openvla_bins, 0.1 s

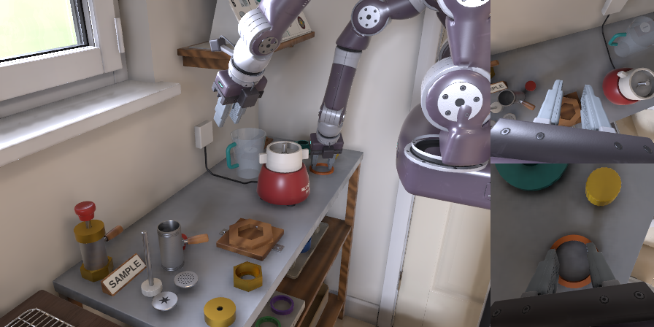R 245 1 1334, 1 64 77, 100 -4 3, 42. L -39 -100 905, -29 59 75, 83 -24 51, 30. Base. Camera 575, -2 -91 -41

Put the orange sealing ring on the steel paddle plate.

128 126 127 128 128 128 122 128 128 128 128 128 128 80 128 128 128
